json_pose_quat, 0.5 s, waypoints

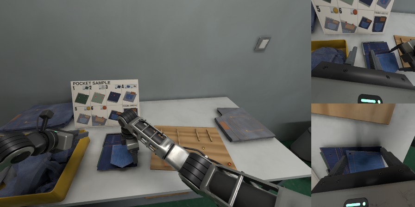R 477 30 852, 0 0 -100, -99 -13 0, 99. L 515 240 976, 73 -31 -61, -39 -92 -1, 36. Base. Camera 127 -15 1361, 81 -15 -57, -18 -98 0
{"right": {"position": [0.477, 0.030, 0.852], "rotation": [0.000, 0.751, -0.660, 0.000], "gripper": 0.099}, "left": {"position": [0.515, 0.240, 0.976], "rotation": [0.085, 0.880, -0.181, 0.432], "gripper": 0.036}, "base": [0.000, 0.000, 0.000]}

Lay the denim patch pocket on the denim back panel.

{"right": {"position": [0.474, 0.059, 0.849], "rotation": [0.001, 0.753, -0.658, 0.000], "gripper": 0.096}}
